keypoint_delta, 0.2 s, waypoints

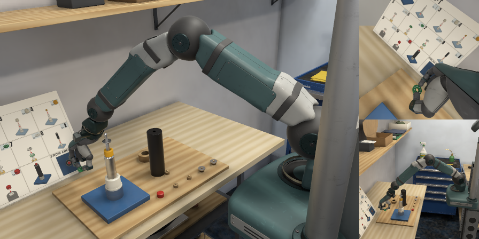R -338 590 909, 2 98 -19, -78 13 61, 10, tips 18 29 107, 18 63 108, 6 43 68. Base. Camera 665, -2 43 90, 100 5 0

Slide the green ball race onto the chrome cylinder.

R507446481498501503504500497t499501499i500497499m500501499 B500500500
